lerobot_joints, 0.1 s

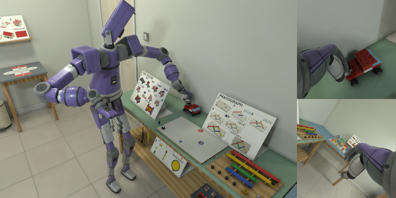R joints 13 74 -14 130 -163 52 -123, 457 -317 288, 40 -9 -91, 92 4 40, 42, tips 15 18 124, 24 75 125, 6 76 125, -10 40 66. L joints 44 75 -74 91 23 -55 131, 373 523 61, 19 -5 -98, -25 -97 0, 0, tips 18 -40 103, 20 -51 104, 6 -45 63, -10 -43 56. Torso joints 518. Base. Camera 1217 -854 981, -61 63 -48, 72 69 -1
{"right_j1.pos": 12.6, "right_j2.pos": 73.9, "right_j3.pos": -14.0, "right_j4.pos": 130.1, "right_j5.pos": -162.8, "right_j6.pos": 52.4, "right_j7.pos": -122.5, "right_grip.pos": 44, "right_thumb_x.pos": 15.1, "right_thumb_y.pos": 18.0, "right_thumb_z.pos": 124.0, "right_index_x.pos": 23.9, "right_index_y.pos": 75.0, "right_index_z.pos": 125.4, "right_middle_x.pos": 6.2, "right_middle_y.pos": 75.6, "right_middle_z.pos": 124.9, "right_ring_x.pos": -9.8, "right_ring_y.pos": 40.3, "right_ring_z.pos": 66.1, "left_j1.pos": 43.9, "left_j2.pos": 74.8, "left_j3.pos": -74.0, "left_j4.pos": 91.4, "left_j5.pos": 23.2, "left_j6.pos": -55.5, "left_j7.pos": 131.1, "left_grip.pos": 0, "left_thumb_x.pos": 18.3, "left_thumb_y.pos": -40.0, "left_thumb_z.pos": 103.0, "left_index_x.pos": 19.7, "left_index_y.pos": -51.2, "left_index_z.pos": 104.1, "left_middle_x.pos": 6.5, "left_middle_y.pos": -44.7, "left_middle_z.pos": 63.2, "left_ring_x.pos": -9.9, "left_ring_y.pos": -42.6, "left_ring_z.pos": 55.9, "t1.pos": 517.7, "forward.pos": 0.0, "left.pos": 0.0, "turn_left.pos": 0.0}

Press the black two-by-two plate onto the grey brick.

{"right_j1.pos": 12.8, "right_j2.pos": 73.9, "right_j3.pos": -13.9, "right_j4.pos": 130.2, "right_j5.pos": -162.8, "right_j6.pos": 52.5, "right_j7.pos": -122.5, "right_grip.pos": 44, "right_thumb_x.pos": 14.6, "right_thumb_y.pos": 17.6, "right_thumb_z.pos": 124.0, "right_index_x.pos": 24.3, "right_index_y.pos": 74.8, "right_index_z.pos": 125.4, "right_middle_x.pos": 6.2, "right_middle_y.pos": 75.6, "right_middle_z.pos": 124.9, "right_ring_x.pos": -9.7, "right_ring_y.pos": 40.3, "right_ring_z.pos": 66.2, "left_j1.pos": 43.9, "left_j2.pos": 74.9, "left_j3.pos": -73.9, "left_j4.pos": 91.5, "left_j5.pos": 23.5, "left_j6.pos": -55.6, "left_j7.pos": 130.8, "left_grip.pos": 0, "left_thumb_x.pos": 18.4, "left_thumb_y.pos": -43.1, "left_thumb_z.pos": 102.3, "left_index_x.pos": 19.8, "left_index_y.pos": -49.2, "left_index_z.pos": 104.7, "left_middle_x.pos": 6.5, "left_middle_y.pos": -44.8, "left_middle_z.pos": 63.3, "left_ring_x.pos": -9.9, "left_ring_y.pos": -42.8, "left_ring_z.pos": 55.7, "t1.pos": 517.6, "forward.pos": 0.1, "left.pos": 0.1, "turn_left.pos": 0.0}
